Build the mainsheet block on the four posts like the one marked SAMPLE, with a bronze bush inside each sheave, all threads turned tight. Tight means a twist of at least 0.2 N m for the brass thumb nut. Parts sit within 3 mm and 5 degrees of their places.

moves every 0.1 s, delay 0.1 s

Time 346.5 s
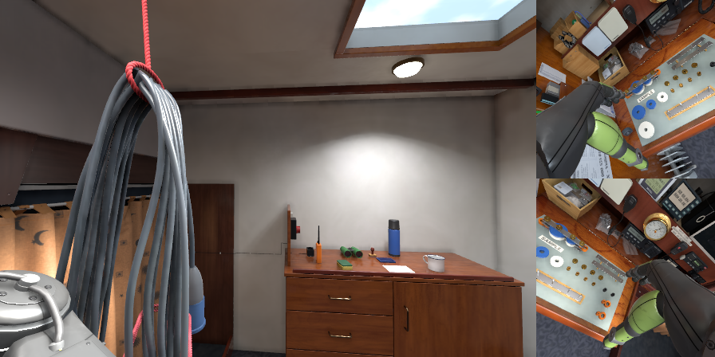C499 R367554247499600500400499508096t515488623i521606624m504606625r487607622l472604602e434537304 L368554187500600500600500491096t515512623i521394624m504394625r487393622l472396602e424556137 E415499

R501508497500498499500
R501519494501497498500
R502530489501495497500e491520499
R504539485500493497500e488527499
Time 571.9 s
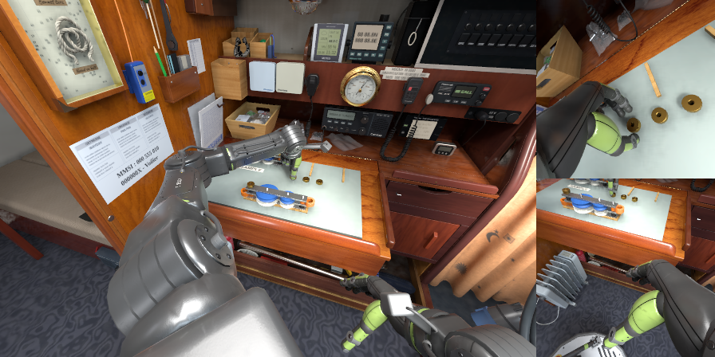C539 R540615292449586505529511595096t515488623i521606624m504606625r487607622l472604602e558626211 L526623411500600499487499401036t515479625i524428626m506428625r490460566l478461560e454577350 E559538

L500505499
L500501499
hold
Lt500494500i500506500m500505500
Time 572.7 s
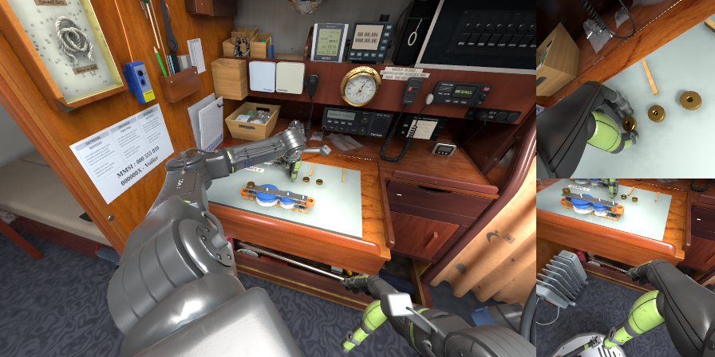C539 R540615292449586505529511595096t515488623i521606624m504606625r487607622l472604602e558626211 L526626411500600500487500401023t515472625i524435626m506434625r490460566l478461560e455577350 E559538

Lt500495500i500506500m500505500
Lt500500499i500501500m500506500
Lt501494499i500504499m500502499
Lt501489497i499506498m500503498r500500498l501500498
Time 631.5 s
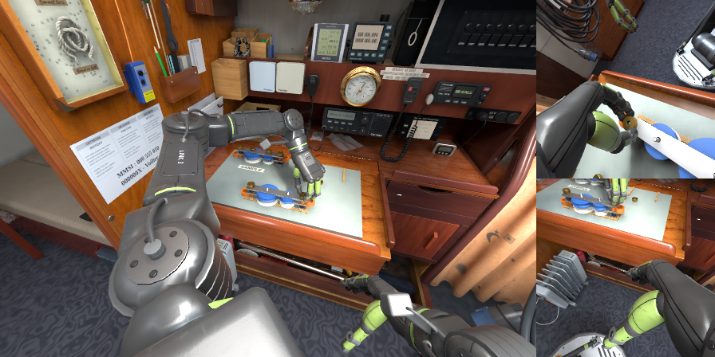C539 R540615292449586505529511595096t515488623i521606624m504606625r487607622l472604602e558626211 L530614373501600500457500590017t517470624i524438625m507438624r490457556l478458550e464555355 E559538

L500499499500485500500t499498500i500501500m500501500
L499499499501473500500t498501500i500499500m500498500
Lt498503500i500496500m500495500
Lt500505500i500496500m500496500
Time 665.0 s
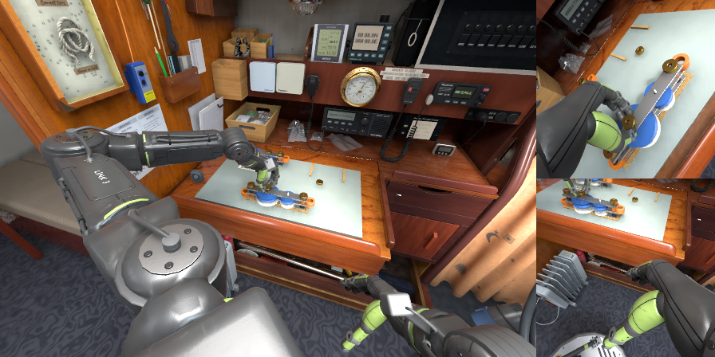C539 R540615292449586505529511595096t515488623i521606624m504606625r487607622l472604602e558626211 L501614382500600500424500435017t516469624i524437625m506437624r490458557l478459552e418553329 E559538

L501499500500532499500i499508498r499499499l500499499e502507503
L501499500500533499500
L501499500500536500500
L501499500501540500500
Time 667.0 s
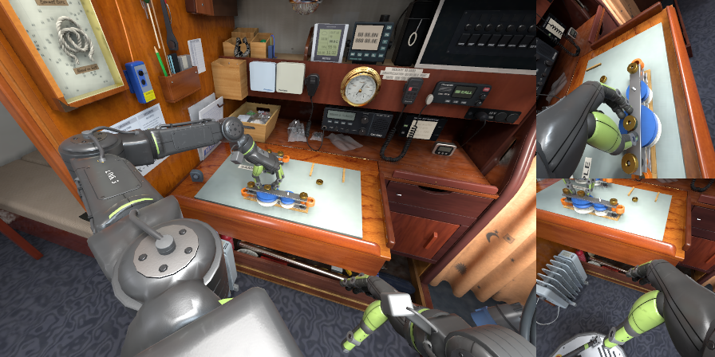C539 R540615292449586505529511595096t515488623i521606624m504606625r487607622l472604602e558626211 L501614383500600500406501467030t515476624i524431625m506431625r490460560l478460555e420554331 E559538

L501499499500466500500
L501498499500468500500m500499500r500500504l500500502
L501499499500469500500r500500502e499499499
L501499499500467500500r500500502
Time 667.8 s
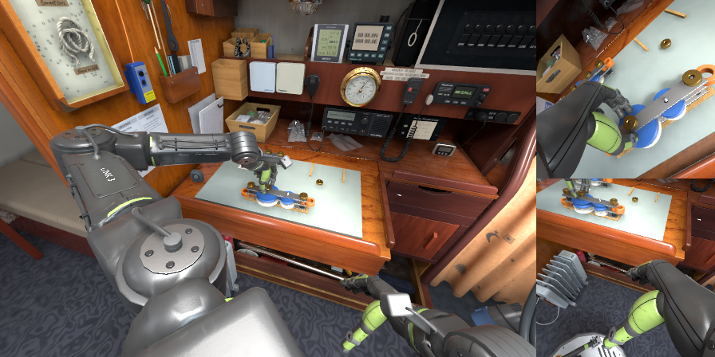C539 R540615292449586505529511595096t515488623i521606624m504606625r487607622l472604602e558626211 L501614382501600500478500402028t515475624i524432625m506431625r490460566l479461560e423553334 E559538

L501500500500448501500t500495500i500505500
L501500499500453501500t500496500i500504500m500504500
L501499499500478501500t501498499i500501500m501500500
L501499499500512500500t502491498i499503499m500502499r500500498l500500498
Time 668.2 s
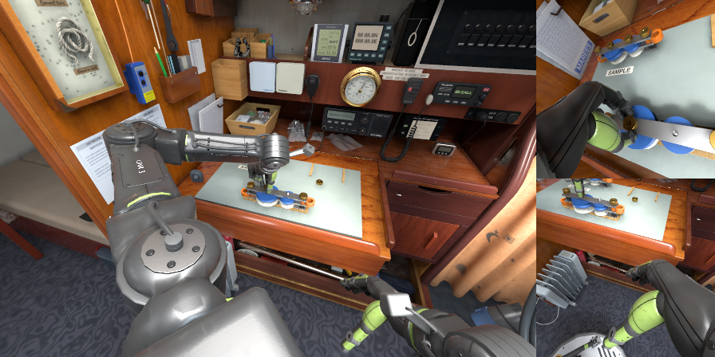C539 R540615292449586505529511595096t515488623i521606624m504606625r487607622l472604602e558626211 L501614382500600500537500407021t514472625i524436626m506436625r490460566l479461560e435555344 E559538

L499500500500538500500t502486496i499505498m500504498r500500497e470498479
L498499499500551500500t502487497m500504499l501500497
L499499499500553500500t501487496m500503499r500500497
L499499500500549500500t500486496i499506498m500504499r500500497l501499497
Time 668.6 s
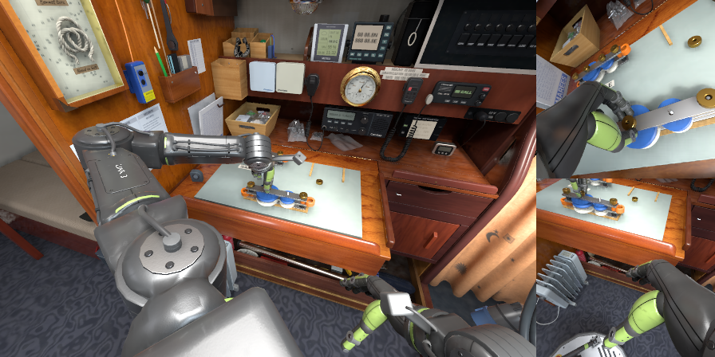C539 R540615292449586505529511595096t515488623i521606624m504606625r487607622l472604602e558626212 L501614382500600500473500404018t517469624i524437625m506436624r490460563l479461557e423553334 E559538

L500499500500543500500t499486496i499507498m500505498r500500497e484495483
L500499501500538499500t498486496i498509498m500506498r500500497l500500498
L500498501500535499500r500500497l500500498
L500498501500532499500t498485495l500500498e498504499
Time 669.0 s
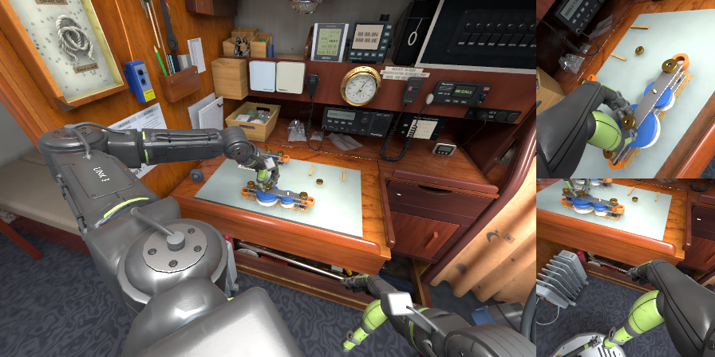C539 R540615292449586506529511595096t515488623i521606624m504606625r487607622l472604602e558626212 L501614382500600500421500439017t516469624i523437625m506436624r490460559l479460554e418551329 E559538

L500499501500532499500i499509497r500499497l500499498
L501499501500533499500
L501499500500536499500
L501498500500540499500r499499499l500499499
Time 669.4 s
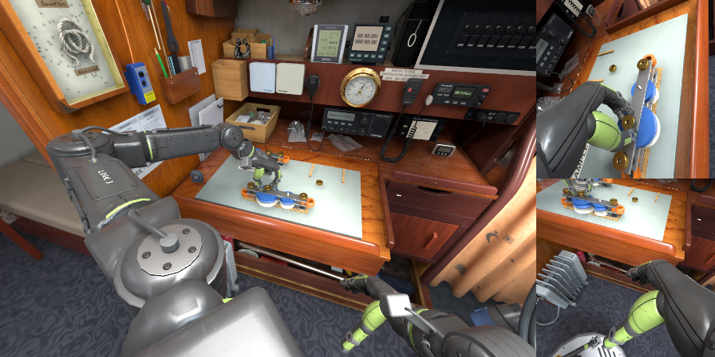C539 R540616292449586506529511595096t515488623i521606624m504606625r487607622l472604602e558626211 L501615383500600500402500478017t515469624i524437625m506436624r490459557l479460552e420555332 E559538

L501499500500546500500
L501499500500552500500
L501498500500556499500m499507498r500498499l500499499
L501498500500559499500
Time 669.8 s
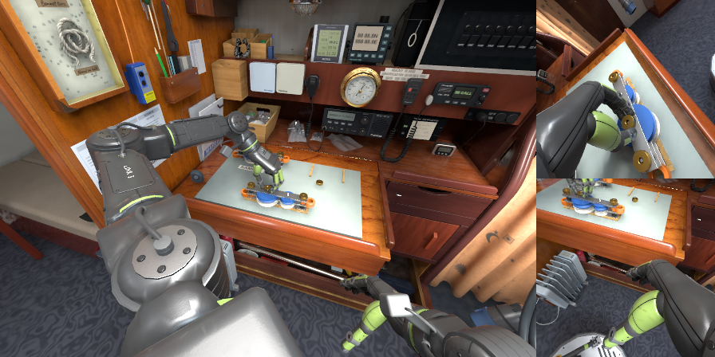C539 R540616292449586506529511595096t515488623i521606624m504606625r487607622l472604602e558626211 L501615383500600500413500549017t515469624i524437625m506436625r490458556l478459551e433556342 E559538

L502498500500555500500
L502498499500548500500t499487496i499508498
L501498499500522500500t499493498i499504499m500503499
L501497499500488500500t500500499i500499500m500499500
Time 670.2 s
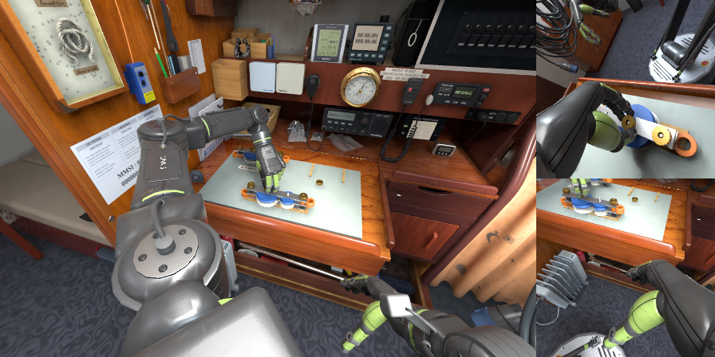C539 R540616291449586505529511595096t515488623i521606624m504606625r487607622l472604602e558626211 L501615382501600500458500591017t515469624i524437625m506437625r490457556l478458551e447557350 E559538

L501497499500461500500t500502500i500497500m500497500
L500497499500448500500t500504500i500496500m500495500e458501477
L500497499500443500500i500496500
Re500500503 L500497498500443500500t500503500r500501501l500500501e457502469
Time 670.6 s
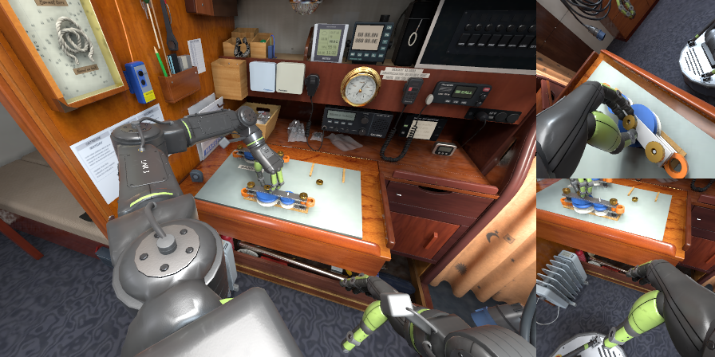C539 R540615291449586505529511595096t515488623i521606624m504606625r487607622l472604602e558626211 L501614383500600500410500543025t515473624i524433625m506432625r490457556l478458551e432556341 E559538

L500497498500448499500t500503500i500498500r500502504l501502503
L500499499500452499500l501503504
L500499499500458500500i499499500r500501507l500501503
L501499499500463500500m501499500r500501505l500501502
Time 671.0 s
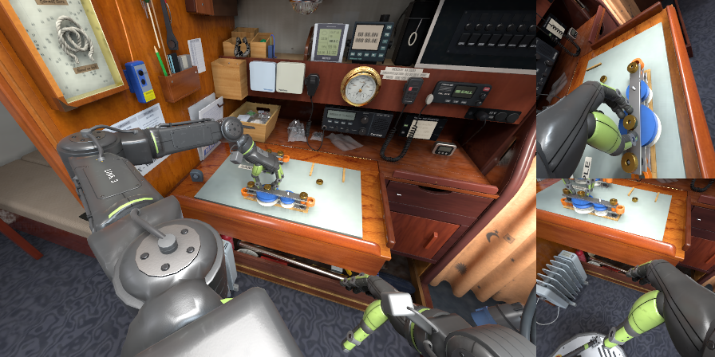C539 R540615292449586505529511595096t515488623i521606624m504606625r487607622l472604602e558626212 L501613383500600500404500473029t514475624i524431625m506431625r490459560l478460554e420553331 E559538

L501499499500466499500r500501504l500500502e492492491
L501499499500468499500r500500502
L501499499500468500500r500500502l500500502
L501500499500467501500
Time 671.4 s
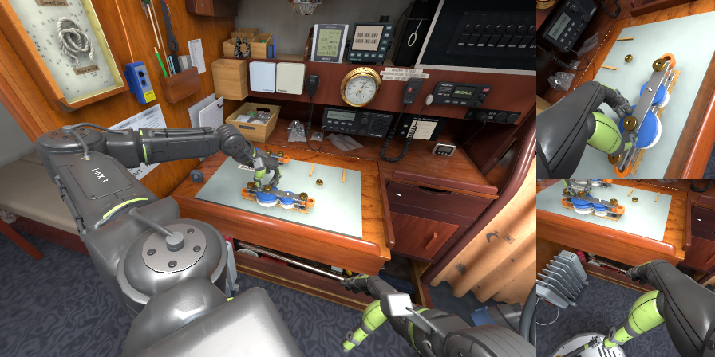C539 R540615292449586505529511595096t515488623i521606624m504606625r487607622l472604602e558626211 L501614382500600500427500432030t514475624i523431625m507430625r490460565l478460556e418551329 E559538

L501499500500463500500l500500502e507505508
L501498500500459500500i500501500m500501500l501500503
L501499500500453500500t501496500i500505500m500504500
L501500500500447500500
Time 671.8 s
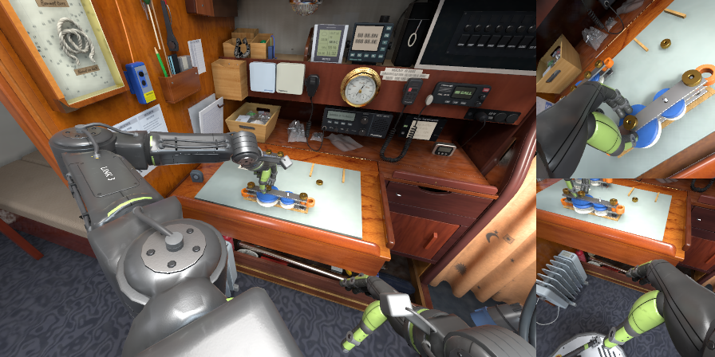C539 R540616292449586506529511595096t515488623i521606624m504606625r487607622l472604602e558626211 L501614382501600499478500402028t515475624i523432625m507431625r490460566l479461559e423553334 E559538

L501501500500448501500i500505500m500504500
L501501500500453501500t500497500i500504500m500504500
L500500499500467501500t500501500i500501500m499500500
L500499499500485501500t501494499i500503499m500502499r500500499l500500499
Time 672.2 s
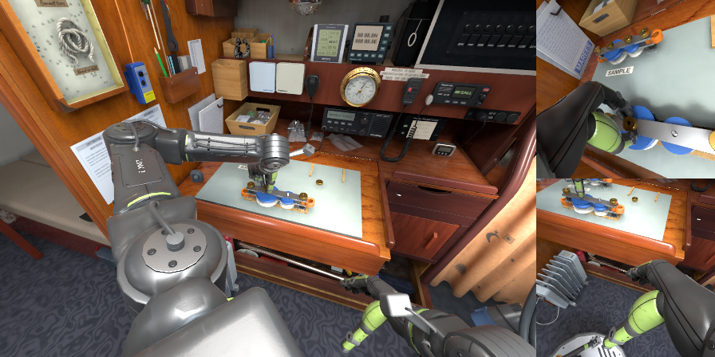C539 R540616292449586505529511595096t515488623i521606624m504606625r487607622l472604602e558626211 L501615382501600500542500409021t515472624i523437626m506436625r490460566l479461560e436555345 E559538

Lt501488497i499505498m500504498r500500497l500500497
Lt501492498i500503499m500502499
Lm500502500r500500497
L500499499500511500500t501491498i499505499m500502500r500500497l501499498
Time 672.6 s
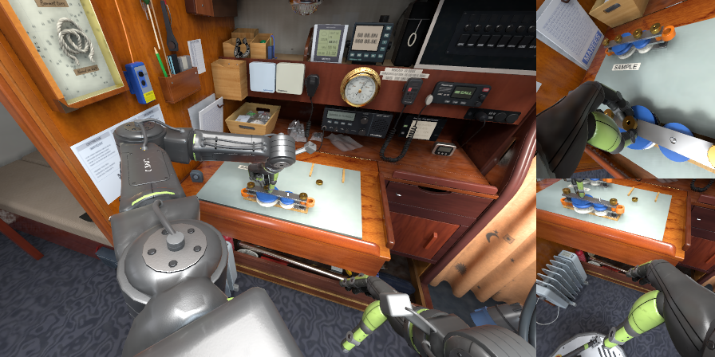C539 R540616292449586505529511595096t515488623i521606624m504606625r487607622l472604602e558626211 L501615383500600500545500411019t515471624i524437625m506437624r490460563l479461557e437556345 E559538

L500499499500527500500t501489497m500503499l501499498
L500499499500542500500i499506499m500503499r500500497l501499498e467496477
L500499499499551500500t501488497i499506498m500504499r500500497l500500498
L500499499500553499500t501487497i499507498l500500498
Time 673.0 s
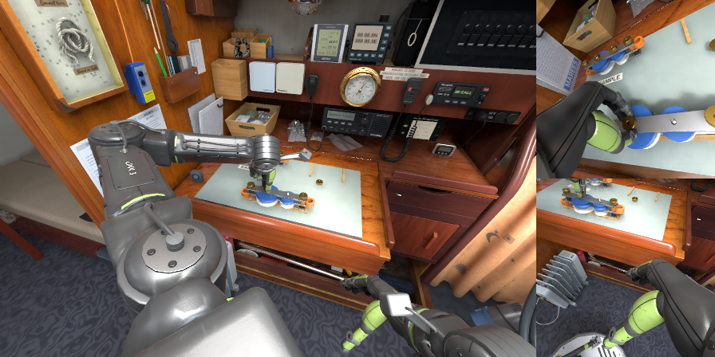C539 R540615292449586505529511595096t515488623i521606624m504606625r487607622l472604602e558626212 L501614383500600499492499400018t515470624i523438625m506438624r490460560l479459554e426553337 E559538

L500499498500550499500t501485496i499508497m500505498r500499497l500500498
L500499498500543499500l500499498e486495484
L501500499500538499500t500487496i499509497
L501499499500535499500r499499499l500499499
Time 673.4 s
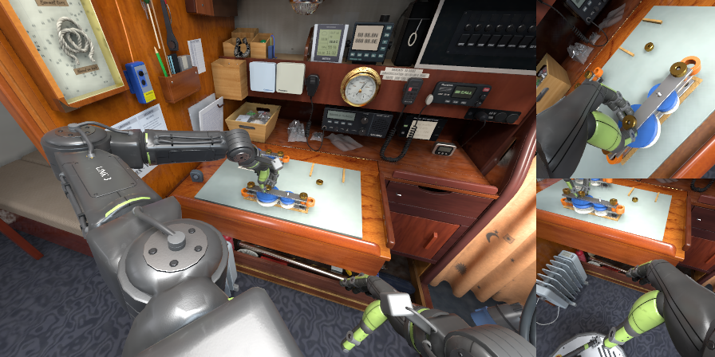C539 R540615292449586506529511595096t515488623i521606624m504606625r487607622l472604602e558626211 L501615382500600500433500426017t516469624i524437625m506438624r490459557l478459552e419551329 E559538

L501499499501532499500
L501499499501531500500e502507503
L501499499500532500500t500492498i499506499m500504499r500498499l500500499
L501499499500536500500
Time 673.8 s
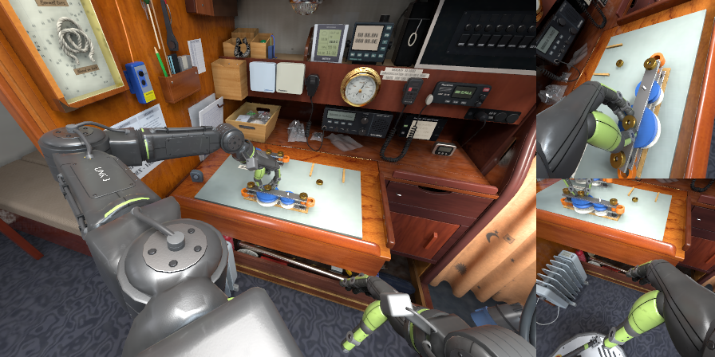C539 R540615292449586505529511595096t515488623i521606624m504606625r487607622l472604602e558626211 L501614383500600500407500464017t515469624i524437625m507437624r490458556l478458551e419552330 E559538

L501499499500540500500i499506498
L501499499500546500500
L501499499500552500500
L500499499500556500500
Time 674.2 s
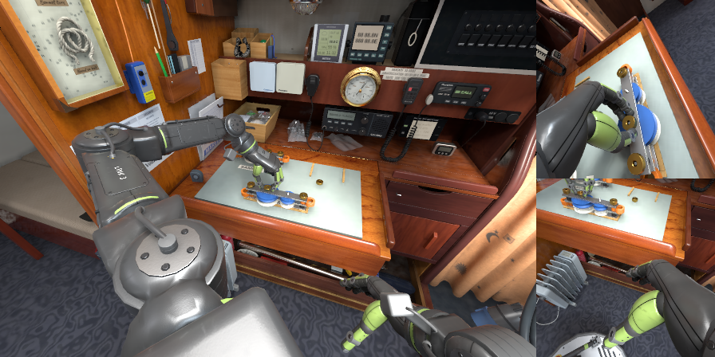C539 R540615292449586506529511595096t515488623i521606624m504606625r487607622l472604602e558626211 L501614383500600500404500529018t515470624i524438625m507437625r490457556l478458551e429556339 E559538

L500499499500559500500
L501499499500555500500t500489497i499507498m499504498
L500499499500548500500t500491497i499506498
L500498499500522500500t500495499i499503499m500502499
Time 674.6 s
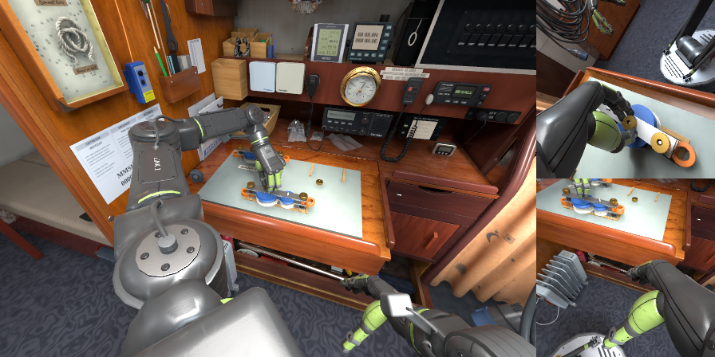C539 R540615291449586505529511595096t515488623i521606624m504606625r487607622l472604602e558626211 L501614382501600500454501589017t515470624i524437625m506438624r490457556l478458551e447557350 E559538

L500498499501487500500t500501500i500499500m501499500
L499497498501461501500t500502500i500498500m501497501
L499497498500447501500t500504500i500496500m500495500
Re501500501 L499497499500443500500t500504500i500496500m500496500e454500471
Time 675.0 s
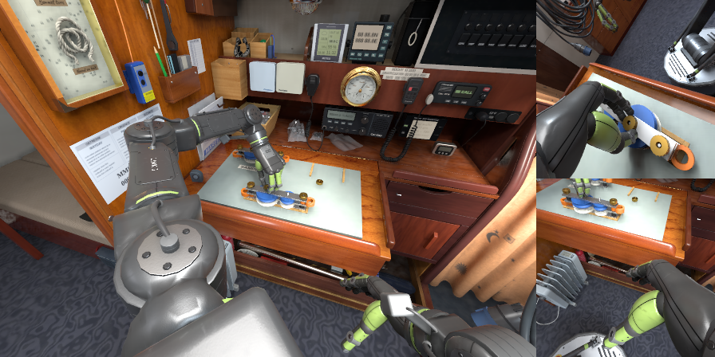C539 R540615291449586505529511595096t515488623i521606624m504606625r487607622l472604602e558626211 L501614382500600500421500561023t515473624i524435625m507435625r490457556l478458551e437556345 E559538

L499498499501442500500m500497500
L501499498500446499500i500497500m500498500r500502504l501502504
L500499498500452499500m500498500l500501503
L500498499501458500500r500502507l501502506
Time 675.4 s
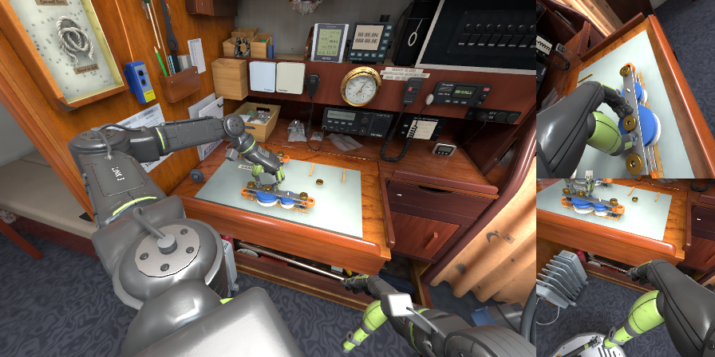C539 R540615292449586505529511595096t515488623i521606624m504606625r487607622l472604602e559626211 L501614383500600500402500480030t515476624i524431625m507431625r490459559l478460554e422554333 E559538

L501498499501463500500r500500504
L502499499500467500500r500500504l500500503e493491492
L501499499500469500500r500500502l500500502
L500499499500469500500m500500501r500500502l500500502
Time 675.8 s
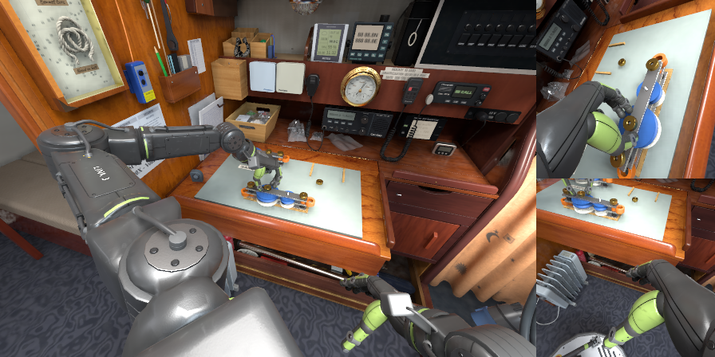C539 R540615292449586505529511595096t515488623i521606624m504606625r487607622l472604602e558626211 L501613382500600500419500441030t515476624i524430625m507431625r490459564l478460557e418550329 E559538

L500499499500467500500r500500502e503501503
L501499499500463500500
L502499500500459500500m500501500r500501501l501500501
L501500500500453500500t500496500i500504500m500506500r500501501
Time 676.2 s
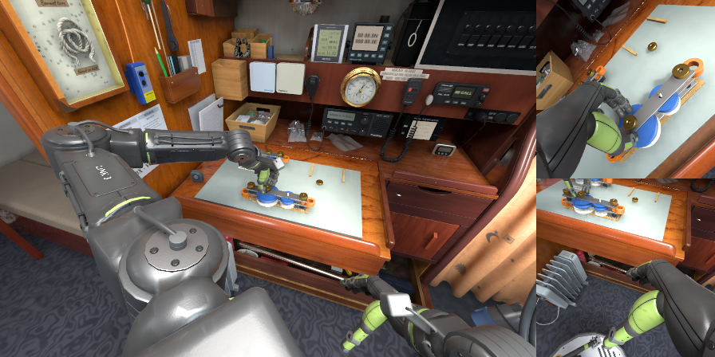C539 R540615292449586506529511595096t515488623i521606624m504606625r487607622l472604602e558626211 L501614382500600499461499408030t515476624i524430625m507431625r490459566l478461559e421551332 E559538

L501500500500447500500
L501500500500447500500t500496500i500504500m500505500
L501500500500453501500t500497500i500504500
L501500499500478501500t500497500
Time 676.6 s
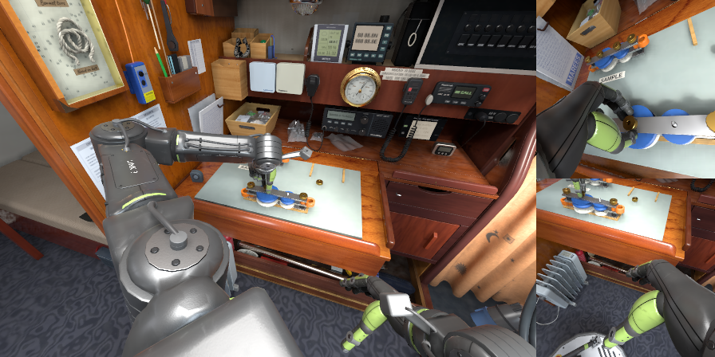C539 R540616292449586505529511595096t515488623i521606624m504606625r487607622l472604602e558626211 L501614382501600500533499405022t514472624i524435625m507436626r490460566l479461560e434554343 E559538

L501500499500512501500t501495499i499502500m499504499r500500499l500500499
L499500499500538500500t501489497i499503499m499507497r500500497l500500497e471495479
L498499498500551500500
L499499499500553500500t499488496i499504498r500500497
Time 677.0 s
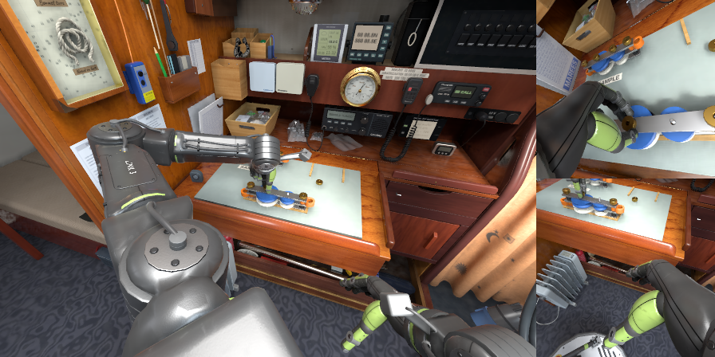C539 R540615292449586505529511595096t515488623i521606624m504606625r487607622l472604602e558626211 L501614382500600500492500400018t517470624i524437625m506438625r490460564l479461557e426553337 E559538

L500499499500550500500t499488496i499505498m500506497r500500497l501499498
L500499499500543499500t498487496i499507498m500507497l501499498e486495484
L500499500500538499500r500500497l501499498
L500498500500534499500m500508497r500500497l500500498
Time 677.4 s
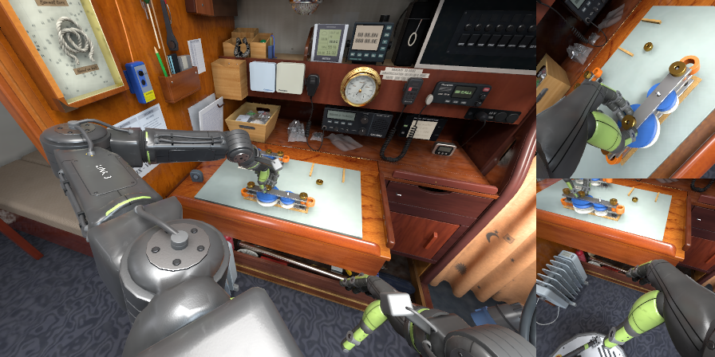C539 R540615292449586505529511595096t515488623i521606624m504606625r487607622l472604602e558626211 L501615382500600500432500426017t516469623i524437625m506437625r490460561l479460555e419549329 E559538

L501498500500531499500t498488496i499506498l500500498
L501498500500531500500r500499497l500500498
L501498500501532500500t497490498i499505499m500506498l500499498e503512505
L501498499501536499500t497492498i499504499m500505498
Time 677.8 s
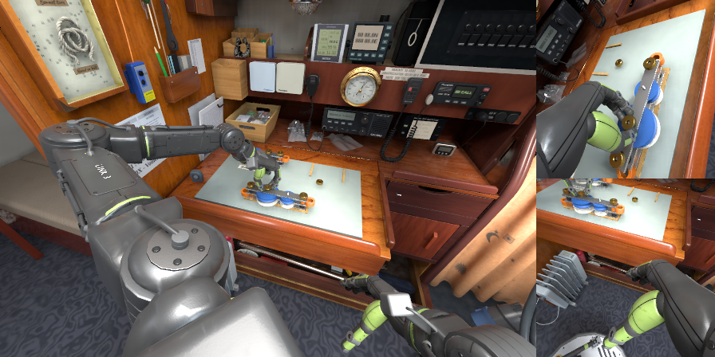C539 R540615292449586505529511595096t515488623i521606624m504606625r487607622l472604602e558626211 L501615382500600500407500464017t516469624i523437625m506438625r490459558l479459552e420551331 E559538

L500498499500540499500r499499499l500499499
L501499500500546500500t497490497m500506498l500499499
L501499500500552500500t498488496i499506498m500508497r500499499
L501498500501557500500t498487496r500499499
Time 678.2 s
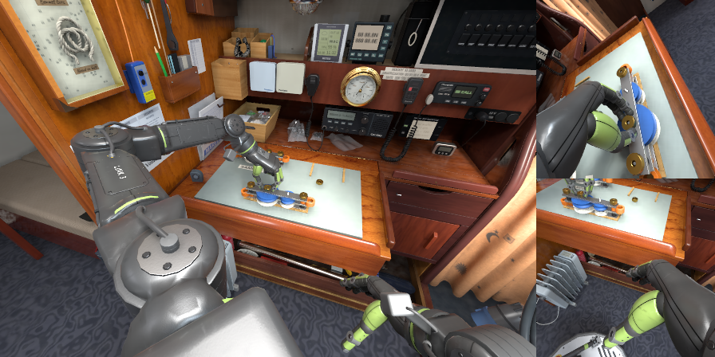C539 R540615292449586506529511595096t515488623i521606624m504606625r487607622l472604602e558626211 L501614383501600500405501530017t515469624i523437625m506437625r490458557l478458551e429555339 E559538

L501499499501559500500t498486496i499508498m500510497r500498499
L501498499500555500500
L501498499500547501500t498487496m500509497
L501498499500522501500t499493498i500503499m500504498r500501500
